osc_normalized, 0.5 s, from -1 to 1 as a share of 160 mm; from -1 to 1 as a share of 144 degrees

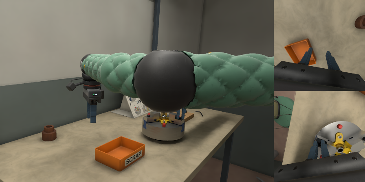R 629 97 124, 0 0 -100, 80 60 0, 12. L 850 450 152, 1 0 -100, 87 -50 0, 46. Base. Camera 208 1048 451, 57 -80 -21, -81 -59 5

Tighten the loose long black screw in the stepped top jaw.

[0.003, 0.002, -0.002, -0.001, -0.001, -0.157, 1.00, 0.001, 0.003, -0.002, 0.000, 0.000, 0.000, 0.17, 0.000, 0.000, 0.000]
